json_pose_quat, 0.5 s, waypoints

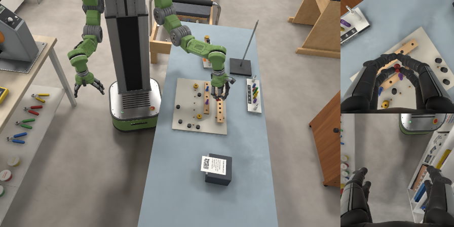R 422 -264 62, 0 0 -100, 0 100 0, 126, tips 18 -74 147, 18 74 147, -18 74 147, -18 -74 147. L 614 439 125, 28 20 -94, 60 -80 0, 0, tips 18 5 146, 18 -8 146, -18 -11 147, -18 13 147. Base. Camera 1382 -35 1143, -56 15 -82, 18 98 5
{"right": {"position": [0.422, -0.264, 0.062], "rotation": [0.000, 0.000, -1.000, -0.001], "gripper": 0.126, "thumb": [0.018, -0.074, 0.147], "index": [0.018, 0.074, 0.147], "middle": [-0.018, 0.074, 0.147], "ring": [-0.018, -0.074, 0.147]}, "left": {"position": [0.614, 0.439, 0.125], "rotation": [0.053, -0.934, -0.310, -0.167], "gripper": 0.000, "thumb": [0.018, 0.005, 0.146], "index": [0.018, -0.008, 0.146], "middle": [-0.018, -0.011, 0.147], "ring": [-0.018, 0.013, 0.147]}, "base": [0.000, 0.000, 0.000]}

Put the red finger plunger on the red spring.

{"right": {"position": [0.423, -0.263, 0.062]}, "left": {"position": [0.552, 0.630, 0.136], "rotation": [0.058, -0.928, -0.330, -0.165], "thumb": [0.018, 0.003, 0.145], "index": [0.018, -0.005, 0.145], "middle": [-0.018, -0.004, 0.144], "ring": [-0.018, 0.006, 0.144]}}
